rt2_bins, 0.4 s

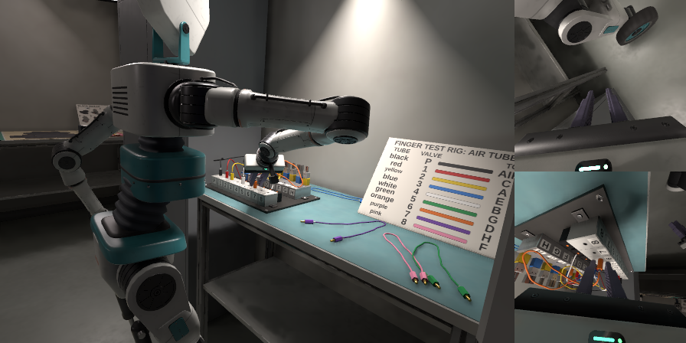R 394 12 928, 32 70 -64, -91 42 0, 22. L 64 372 513, 49 -19 -85, -77 36 -52, 30. Base. Camera -250 -860 1207, 58 78 -21, 81 -59 5

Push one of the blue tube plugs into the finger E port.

0 119 107 172 128 128 128 210 128 128 128 128 128 128 196 128 128 128
